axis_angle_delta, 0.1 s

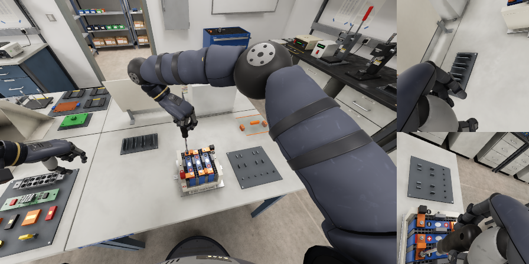R 506 29 303, 1 0 -100, -34 -94 0, 27, tips 15 24 124, 24 65 126, 6 67 125, -10 42 56, -22 42 51. L 390 401 243, 0 0 -100, -82 57 0, 19, tips 15 -23 125, 16 -70 125, 6 -43 74, -10 -40 66, -21 -39 59. Base. Camera 129 -4 676, 67 -4 -74, -5 -100 0

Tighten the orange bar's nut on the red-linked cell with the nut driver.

right position: 0.0 -0.1 0.0; rotation: 0.00 0.01 1.00 7.5; gripper: 3.1; thumb: 0.0 -0.2 0.0; index: 0.0 0.3 0.0; middle: 0.0 0.3 0.0; ring: 0.0 0.0 0.0; little: 0.1 -0.1 0.1
left gripper: 1.9; thumb: 0.0 0.0 0.0; index: 0.0 0.0 0.0; middle: 0.0 -0.1 0.0; ring: 0.0 0.0 0.0; little: 0.0 0.0 0.0
base: 0.0 0.0 0.0
